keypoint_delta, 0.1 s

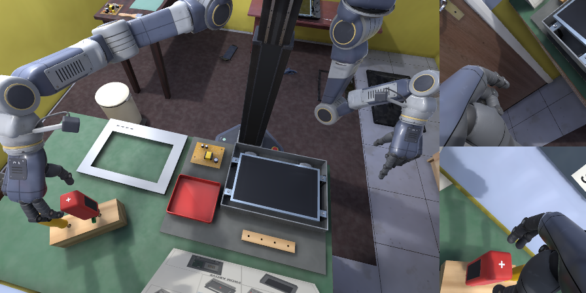R -357 488 159, 0 100 0, -6 0 -100, 60, tips 15 9 124, 23 84 125, 6 84 126, -10 40 66, -21 39 59. L 502 601 319, 0 100 0, 23 0 97, 72, tips 15 12 123, 15 -106 123, 6 -44 74, -10 -40 66, -21 -39 60. Base. Camera 1576, 1 86 52, 100 -1 0

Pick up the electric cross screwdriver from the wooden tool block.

R500500499488499505511499496t500500500i500500500m500500500r500501500l501500500 L500500500499500495502500504t500500500i500500501m500500500r500500500l500500500 B500500500
